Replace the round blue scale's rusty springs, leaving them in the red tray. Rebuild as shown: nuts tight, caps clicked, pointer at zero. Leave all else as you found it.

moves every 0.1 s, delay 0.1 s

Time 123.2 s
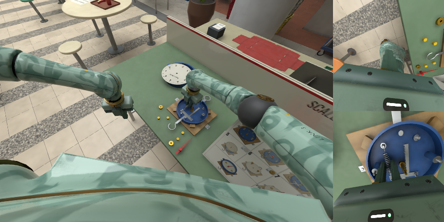C558 R533653353500600499564499423014e561571292 L450628322500600500600500509000e391537304 E509558

R501503499499500500510
R501503499499500500507
hold
hold
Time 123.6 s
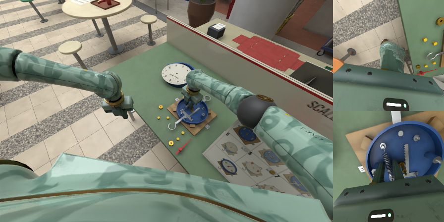C558 R533653353500600499564499423021e560571292 L450628322500600500600500509000e391537304 E509558

R500498500
R500479499
R502459499500500500506
R514457496500501500500
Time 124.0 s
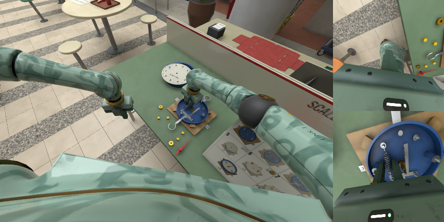C558 R533650352500600499564499423021e563570292 L450628322500600500600500509000e391537304 E509558

R527465492
R540475490500502500500
R548480488e550487489
R552482487499502500500
